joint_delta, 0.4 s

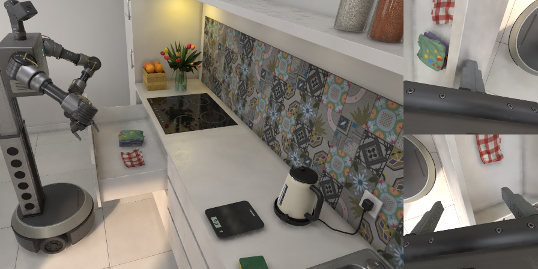R joints 59 35 -105 135 -71 -63 86, 334 -177 357, 36 19 -91, 93 3 37, 110. L joints 66 14 -143 122 -34 -75 90, 307 153 273, 44 -12 -89, -90 -3 -44, 0. Torso joints 873. Base. Camera 433 -1916 1323, 31 81 -50, 95 -32 6

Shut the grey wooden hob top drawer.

R498503503499505501492500 L515492477495551502474500 B500500500
